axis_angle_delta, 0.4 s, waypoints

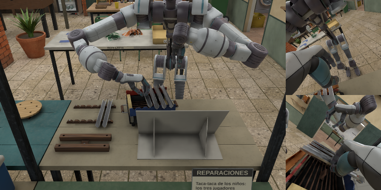R 575 -103 162, -4 40 -92, -28 88 39, 0, tips 21 53 152, 29 69 155, 6 72 154. L 387 85 287, 0 2 -100, 95 31 1, 35, tips 21 -30 153, 30 -86 155, 5 -86 155. Base. Camera 1774 147 892, -84 -17 -52, -19 98 -2

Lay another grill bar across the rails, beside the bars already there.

right position: -0.1 0.0 -1.5; rotation: 0.21 -0.24 -0.95 1.6; thumb: 0.1 1.1 -0.4; index: 0.0 -0.9 -0.3; middle: 0.0 -0.4 -0.2
left position: 0.0 0.0 0.0; gripper: 3.5; thumb: 0.0 0.1 0.0; index: 0.0 0.0 0.0; middle: 0.0 0.0 0.0
base: 0.0 0.0 0.0
